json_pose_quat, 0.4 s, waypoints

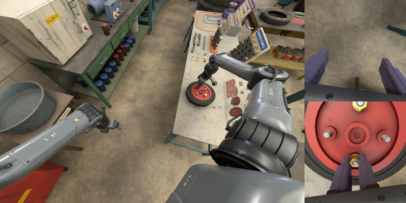R 282 -717 96, 0 0 -100, 6 100 0, 18. L 501 16 160, 0 -4 -100, -71 -71 3, 94. Base. Camera 205 -47 819, 33 -34 -88, -72 -69 0
{"right": {"position": [0.282, -0.717, 0.096], "rotation": [0.002, 0.032, 0.999, 0.001], "gripper": 0.018}, "left": {"position": [0.501, 0.016, 0.160], "rotation": [0.017, 0.924, -0.382, 0.007], "gripper": 0.094}, "base": [0.000, 0.000, 0.000]}

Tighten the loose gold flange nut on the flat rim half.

{"right": {"position": [0.283, -0.717, 0.096], "rotation": [0.002, 0.036, 0.999, 0.002], "gripper": 0.033}}
